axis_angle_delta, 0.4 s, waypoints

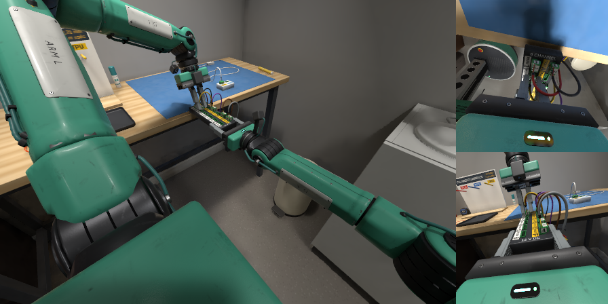R 439 499 865, -1 100 2, 100 1 0, 70. L 427 605 893, 2 -36 -93, 100 2 2, 14. Camera 107 67 1210, 48 58 -66, 77 -64 0

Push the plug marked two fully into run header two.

right position: 0.0 -0.1 0.3; rotation: 0.97 -0.08 0.22 0.3; gripper: 6.0
left position: -0.2 0.0 -1.5; rotation: 0.34 0.89 0.30 0.4; gripper: 0.0
